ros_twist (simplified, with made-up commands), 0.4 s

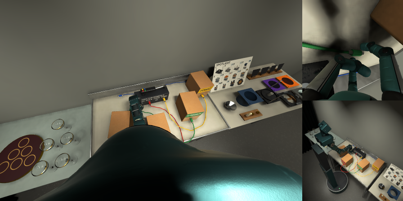R 524 71 862, 22 46 -86, 15 85 50, 40, tips 0 30 106, 25 14 153, -24 14 153. Base. Camera 95 -14 1708, 50 -11 -86, -20 -98 0

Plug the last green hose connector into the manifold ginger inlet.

twist: {linear: {x: 0.000, y: 0.000, z: 0.000}, angular: {x: 0.00, y: 0.00, z: 0.00}}
gripper: {position: 0.022}
thumb: {thumb_x: 0.000, thumb_y: 0.000, thumb_z: 0.000}
index: {index_x: -0.025, index_y: -0.014, index_z: 0.000}
middle: {middle_x: 0.040, middle_y: -0.021, middle_z: -0.010}
cmd_vel: {linear: {x: 0.000, y: 0.000}, angular: {z: 0.000}}
